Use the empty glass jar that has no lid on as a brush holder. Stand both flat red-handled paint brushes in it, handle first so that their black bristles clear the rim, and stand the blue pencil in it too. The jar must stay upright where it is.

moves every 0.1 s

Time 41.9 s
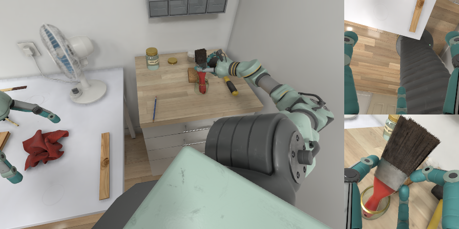C549 R543619434434532568574509567047t500450652i517514633m483514633e594590325 L418579301500600500558500581142t500582647i571459647m429459647e389528237

Rt500482500i518508509m482508509
Rt500478498i529514513m470514513
Rt500479496i542521511m458521511
Rt500486495i535518505m465518505
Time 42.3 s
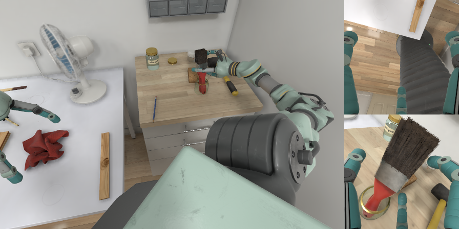C549 R543619434434532568574509567116t500426650i553532648m447532648e594590325 L418579301500600500558500581142t500582647i571459647m429459647e389528237

Rt500491497
Rt500495498i510505499m490505499
Ri506503499m494503499
Rt500499499
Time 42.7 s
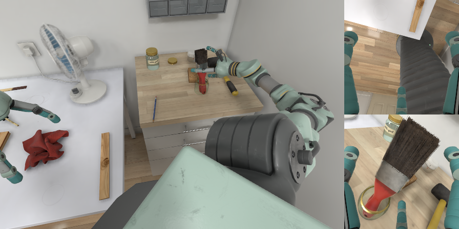C549 R543619434434532568574509567142t500419647i570541647m430541647e594590325 L418579301500600500558500581142t500582647i571459647m429459647e389528237

hold
Rt500499500
R505495491t500510500i493495500m508495500
R513489478t500513500i489493500m510493500
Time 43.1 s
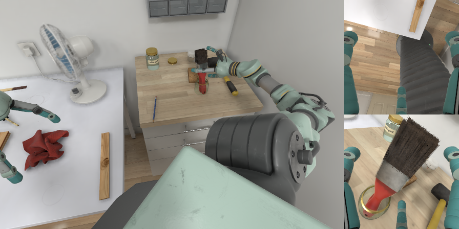C549 R543619433434532568574509567136t500425647i567538647m434538647e595590324 L418579301500600500558500581142t500582647i571459647m429459647e389528237

R516482462498497498500i490494500m510494500
R510476447495492495500t500507500i491495500m509495500
R495473440491485489500t500505500i490495500m510494500
R476475439487477482500t500505500i490495500m510494500
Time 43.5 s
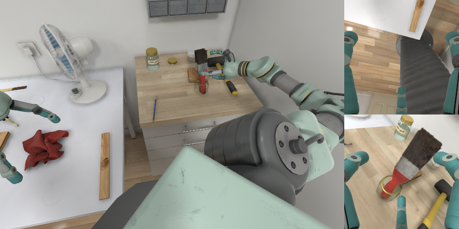C549 R545613418431540560568509572110t500435647i554531647m446531647e604582315 L418579301500600500558500581142t500582647i571459647m429459647e389528237

R458481444485470476500t500506500i491495500m510494500
R445488449484466472500t500507500i491494500m510494500
R437495454485465470500t500508500i490494500m510494500e477439553
R433501458488465468500t500508500i490494499m510494497e463454561
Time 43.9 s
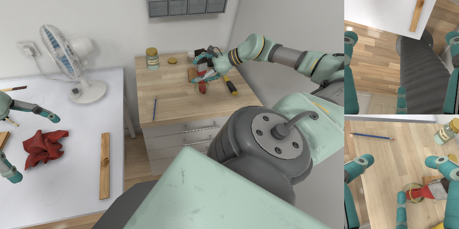C549 R529610402432569526541506591086t500444647i542524647m459524647e605559324 L418579301500600500558500581142t500582647i571459647m429459647e389528237

R431507461491465467500t500508500i490494494m510494492
R431512464495466467500t500508500i490494490m510494489
R431518467498466467500t500509499i489494487m511494489
R432524469501466467500t500511493i490495491m510495493
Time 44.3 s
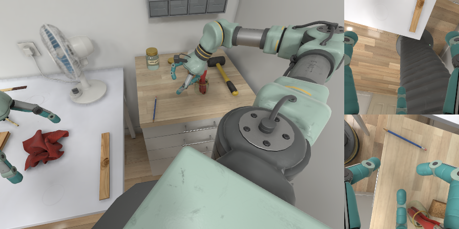C549 R508615391457590500507504600057t500455646i528516635m473516634e590550344 L418579301500600500558500581142t500582647i571459647m429459647e389528237

R434532473504466467500t500512490i491495496m509495497
R438540475508466467500t500512488i492495499
R446549478510467472500t500511492i495497500m505497500
R455556482509469479500t500508496i496498500e417518530
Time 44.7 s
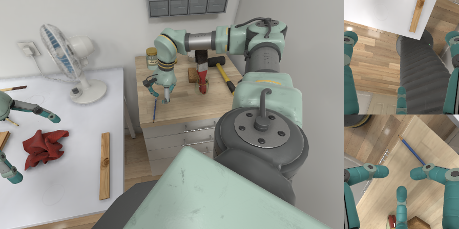C549 R490629383490599496471501596034t500471633i520512633m480511633e564554361 L418579301500600500558500581142t500582647i571459647m429459647e390528237

R467560486507475486500t500506499e436521518
R479559491504483493500t500505500e453522510
R489548494t500505500e469519505
R496530496t500503499i499499499m502499499e483513502
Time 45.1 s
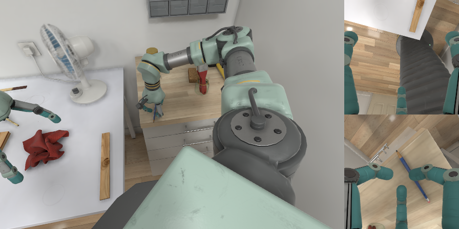C549 R483645381500600499454501589028t500477633i518511633m481511633e548560366 L419579301500600500558500581142t500582647i571459647m429459647e390528237

R498514498501499500500t500504498i495497497m505497497
Rt500501500i501500500m500500499
Ri502501501m498501501
R500498498
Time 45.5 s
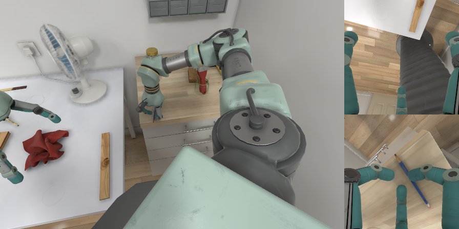C549 R482649381500600500453500588025t500479632i518510632m482510632e545561366 L419579301500600500558500581142t500582647i571459647m429459647e390528237

hold
R500502498
R499509497
R497515497
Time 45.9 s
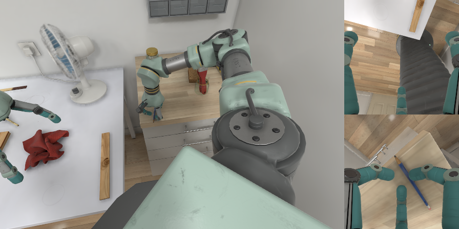C549 R482650381500600500453500588026t500479633i518511633m482511633e545562366 L419579301500600500558500581142t500582647i571459647m429459647e390528237

R498516497
R498513497
hold
R500503498
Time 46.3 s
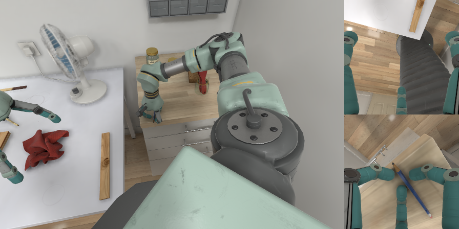C549 R481655380500600500453500588026t500479633i518511633m482511633e543564366 L419579301500600500558500581142t500582647i571459647m429459647e390528237

hold
hold
hold
Rt500505500i496498500m504498500
Ri496497500
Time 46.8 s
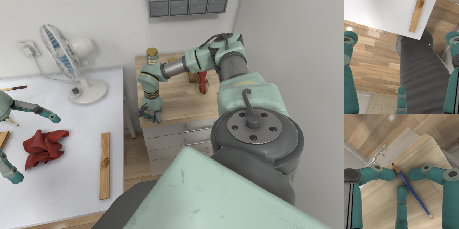C549 R481656380500600500453500588025t500480633i518510633m482510633e543564366 L419579301500600500558500581142t500582647i571459647m429459647e390528237

Rt500505500i496497500m505497500
Rt500504500i495497500m505497500
Rt500504500i495498500m505497500
Rt500504500i495498500m505497500
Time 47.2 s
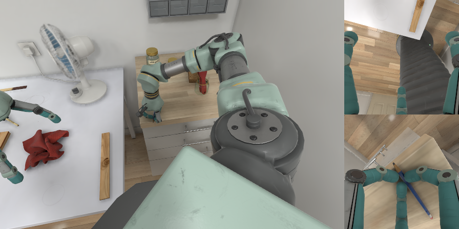C549 R482656380500600500453500588010t500487633i511507633m489506633e543564366 L419579301500600500558500581142t500582647i571459647m429459647e390528237

Rt500504500i495497500m505497500
Rt500505500i500500499m505497500
Rt500505500m506497499
Rt500506499i500500499
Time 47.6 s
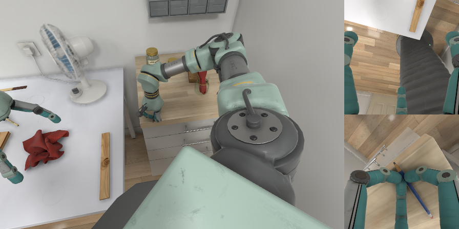C549 R482655380500600500453500588004t500491633i512507633m493503634e543564366 L419579301500600500558500581142t500582647i571459647m429459647e390528237

Rt500501499i498499499m502500499
Rt500502497i495497497m504498496
R500496499t500503497i494496496m506497495
R501484499i494496496
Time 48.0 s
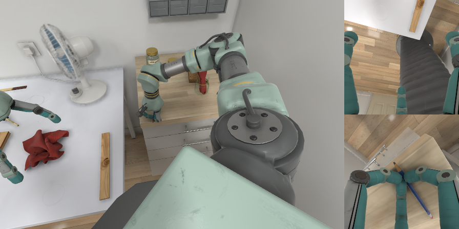C549 R482655380500600500453500588003t500491633i511506633m493503633e543564366 L419579301500600500558500581142t500582647i571459647m429459647e390528237

R503469499
R504458499
R505455499
R504466498
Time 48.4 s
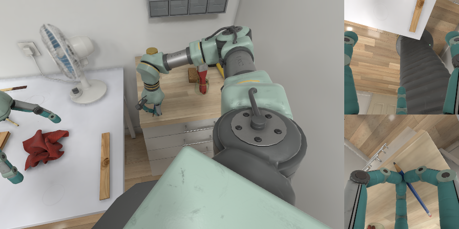C549 R483644381500600500453500588003t500491633i511506633m493503633e547560366 L419579301500600500558500581142t500582647i571459647m429459647e390528237

R502479498
hold
R500496499
hold
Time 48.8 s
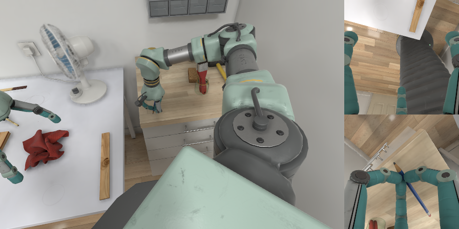C549 R483640381500600500453500588003t500491633i511506632m493503633e548558366 L419579301500600500558500581142t500582647i571459647m429459647e390528237

hold
R501490499
R503481499
R508465502499502500500
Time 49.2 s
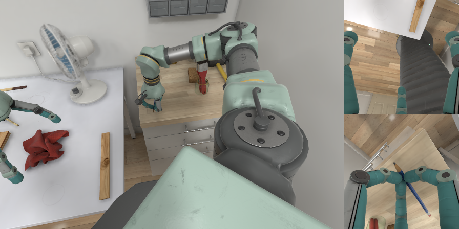C549 R483638381500600500453500588003t500491633i511506632m493503633e549557366 L419579301500600500558500581142t500582647i571459647m429459647e390528237

R513454505497507500500
R519450509491517502500
R523454511485527503500
R526461512480534506500
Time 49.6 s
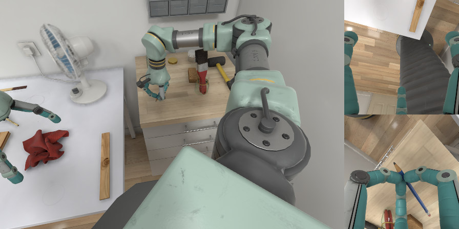C549 R489623384497599490470508595003t500491633i511506632m493503633e555553364 L419579301500600500558500581142t500582647i571459647m429459647e390528237

R526466513477537509500
R527471513476538512500
R529473514477538514500
R530475514479538516500
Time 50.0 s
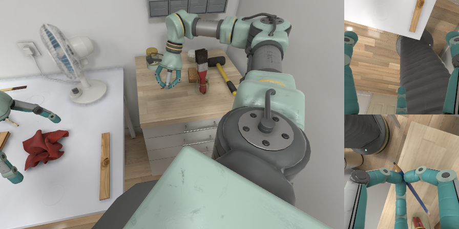C549 R497614387476593471508532595003t500491633i511506632m493503633e565552360 L419579301500600500558500581142t500582647i571459647m429459647e390528237

R531476514481538518500
R532478514483538521500
R533480514485538523500
R533481515487538524500e547497469
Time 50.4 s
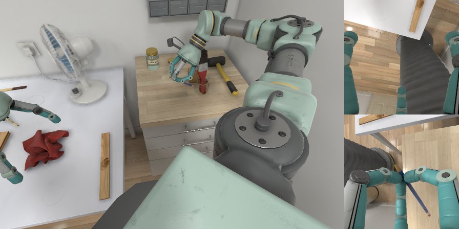C549 R505609391448580470532550580003t500491633i511506632m493503633e578551353 L418579301500600500558500581142t500582647i571459647m429459647e389528237

R533482515490539525500e546500465 Le501502502
R533483514493539526500
R533484514495539527500
R533486513498538528500
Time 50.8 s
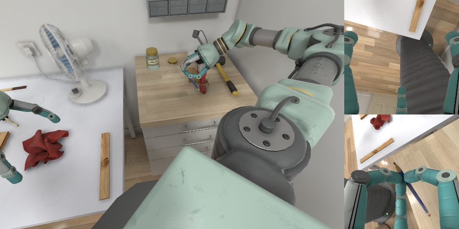C549 R515602398418557496545569556003t500491633i511506632m493503633e593551340 L418579301500600500558500581142t500582647i571459647m429459647e389528237

R533487514501538528500
R532488514504538527500
R531489515506539527500
R530491516509538526500
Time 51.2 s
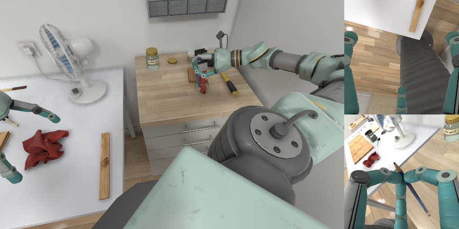C549 R525598404411530534543580541003t500491633i511506632m493503633e605559324 L418579301500600500558500581142t500582647i571459647m429459647e389528237

R530492517511538525500
R529493519514537523500
R528494522515535521500
R523497529514528516500
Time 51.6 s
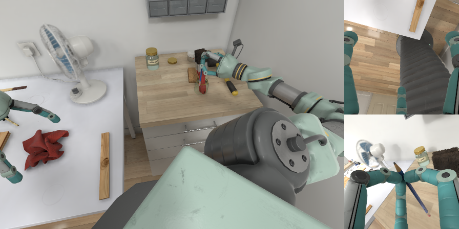C549 R535595412427501569538584538003t500491633i511506632m493503633e607582308 L418579301500600500558500581142t500582647i571459647m429459647e389528237

R518500534510519511500
R511501528506511506500
R506501516503505503500
hold
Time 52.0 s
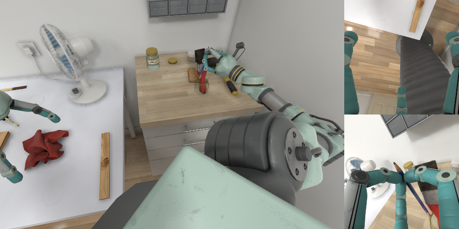C549 R539596420437492577536584539003t500491633i511506632m493503633e600597308 L418579301500600500558500581142t500582647i571459647m429459647e389528237

hold
hold
hold
R505500502498499502500
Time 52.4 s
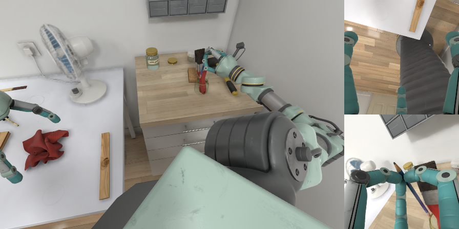C549 R539595420437491577536584539003t500491633i511506632m493503633e599598308 L418579301500600500558500581142t500582647i571459647m429459647e389528237

R509503506495499503500
R509509506
R505515504496499501500
R501520501
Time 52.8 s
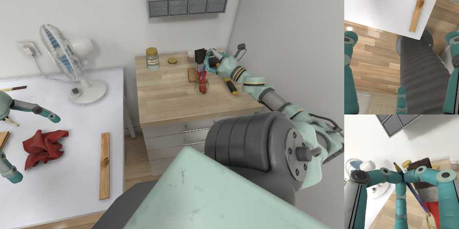C549 R541599422436493577534587536003t500491633i511506632m493503633e599597309 L418579301500600500558500581142t500582647i571459647m429459647e389528237

R499522500
R498522500499500500500
R498522500
R497522500499500500500
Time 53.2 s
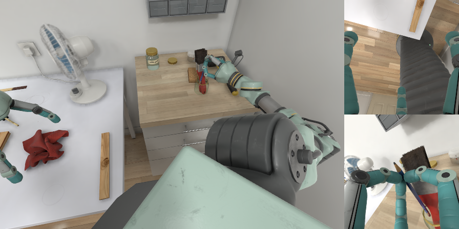C549 R541607423436494577534587535003t500491633i511506632m493503633e596601309 L418579301500600500558500581142t500582647i571459647m429459647e389528237

R497522499
R497522498499500500500
R498521498
R498519498499500499500
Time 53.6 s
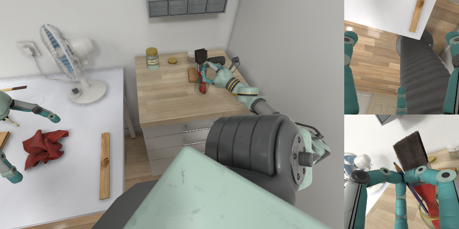C549 R540613423436494577534588534003t500491633i511506632m493503633e593605309 L418579301500600500558500581142t500582647i571459647m429459647e389528237

R498515498
R498509498499500500500
hold
hold
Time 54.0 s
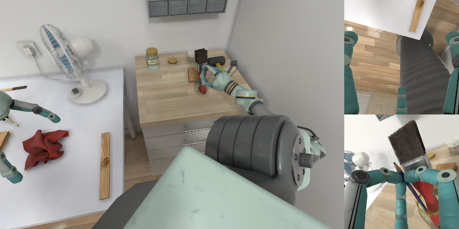C549 R539618423436495577534588533003t500491633i511506632m493503633e591607309 L418579301500600500558500581142t500582647i571459647m429459647e389528237

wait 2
Rt500502497i495497497m505499496
Rt500495499i501501499m497503498
Rt500488501i507504500m489508500
Rt500486501i510506501m487509501
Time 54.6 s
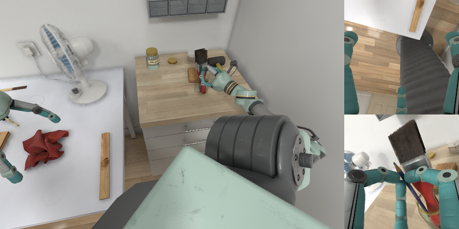C549 R539618423436496577534588533011t500486632i513507632m490505632e591607309 L418579301500600500558500581142t500582647i571459647m429459647e389528237

Rm489507501
hold
Rm498501500
hold
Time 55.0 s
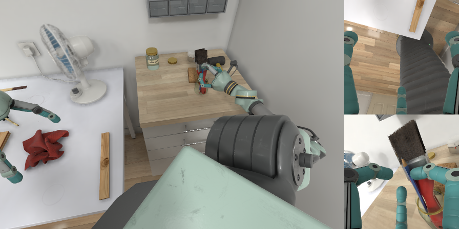C549 R539618423436496577534588533032t500476633i521512633m479512633e591607309 L418579301500600500558500581142t500582647i571459647m429459647e389528237

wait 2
R505498494
R512498485
R521497475
R529495465
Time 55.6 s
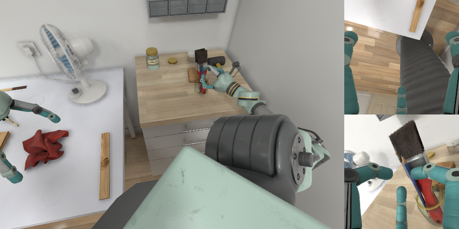C549 R542618420436496577534588533032t500476633i521512633m479512633e593607306 L418579301500600500558500581142t500582647i571459647m429459647e389528237

R533490461
R534487459
R527486466
R517490478e512489482
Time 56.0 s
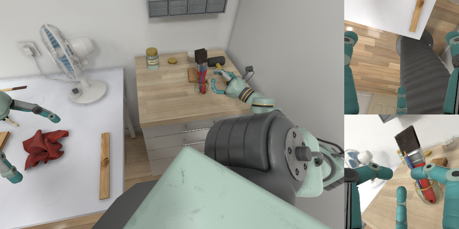C549 R552615408437496577534588533032t500476633i521512633m479512633e599604294 L418579301500600500558500581142t500582647i571459647m429459647e389528237

hold
hold
hold
R501498499
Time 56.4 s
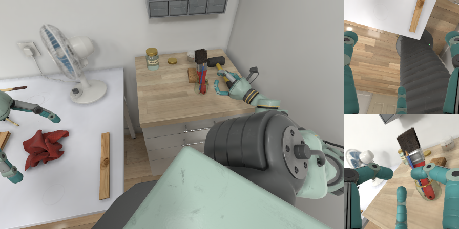C549 R553614406436496577534588533032t500476633i521512633m479512633e601602292 L418579302500600500558500581142t500582647i571459647m429459647e389528238

hold
hold
hold
hold
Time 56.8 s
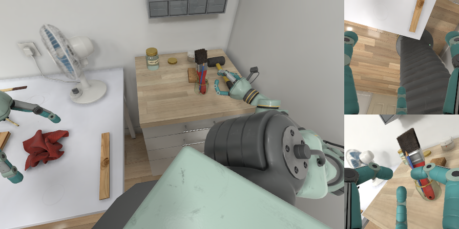C549 R554614406436496577534588533032t500476633i521512633m479512633e601602292 L418579301500600500558500581142t500582647i571459647m429459647e389528238

hold
hold
hold
hold
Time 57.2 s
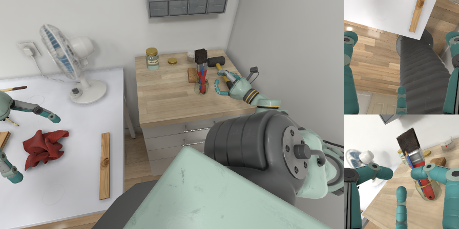C549 R554614406436496577534588533032t500476633i521512633m479512633e601602292 L418579301500600500558500581142t500582647i571459647m429459647e389528237

hold
hold
hold
hold
